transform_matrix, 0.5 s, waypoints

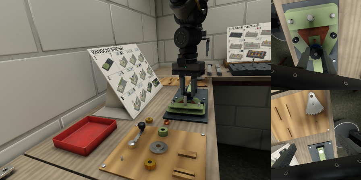R 484 -324 1033, 0 0 -100, -98 -20 0, 110. L 422 -20 919, 0 0 -100, 99 -15 0, 31. Base. Camera 236 549 1126, 59 -75 -29, -80 -59 -11
right matrix: 0.201 -0.980 -0.001 0.484 -0.980 -0.201 -0.003 -0.324 0.002 0.002 -1.000 1.033; gripper: 0.110
left matrix: 0.150 0.989 -0.001 0.422 0.989 -0.150 0.001 -0.020 0.001 -0.001 -1.000 0.919; gripper: 0.031
base: 0.000 0.000 0.000

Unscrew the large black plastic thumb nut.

right matrix: 0.201 -0.980 -0.001 0.484 -0.980 -0.201 -0.003 -0.324 0.003 0.001 -1.000 1.033
left matrix: -0.834 0.552 -0.001 0.422 0.552 0.834 0.000 -0.019 0.001 -0.001 -1.000 0.920; gripper: 0.000
